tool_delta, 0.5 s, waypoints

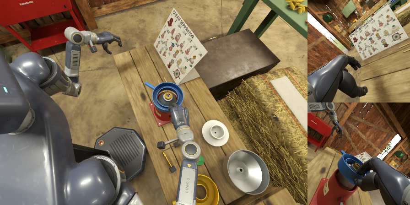R 82 645 233, -9 84 53, -12 -54 83, 0, tips 14 40 124, 24 54 125, 6 55 126, -10 43 56, -22 42 51. L -245 646 643, 21 96 16, -77 26 -59, 60, tips 15 -9 124, 23 -84 126, 7 -84 125, -10 -40 66, -21 -39 59. Base. Camera 864, -1 92 40, 100 1 0

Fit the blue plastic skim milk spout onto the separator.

R501497507499497509500t504514495i498494497m500492496r500499500l501499500 L500500500500500500501t500500500i500500500m500500500r500500500l500500499 B500500500
